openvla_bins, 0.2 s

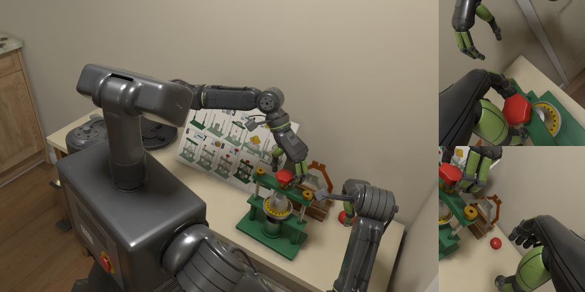R 331 165 962, 5 66 75, 22 -74 64, 62, tips 15 8 124, 21 85 125, 4 85 125, -13 86 122, -28 88 109. L 190 83 1069, -7 78 62, -72 -47 51, 57, tips 15 -11 124, 24 -83 125, 6 -83 125, -10 -42 56, -22 -42 52. Base. Camera 977, 7 -78 -62

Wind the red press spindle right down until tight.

128 128 128 128 128 128 165 128 128 128 128 128 128 128 128 128 128 128 128 128 128 128 127 128 128 133 74 84 161 128 127 128 128 128 128 128 128 128 128 128 131 128 129 130 128 128 128
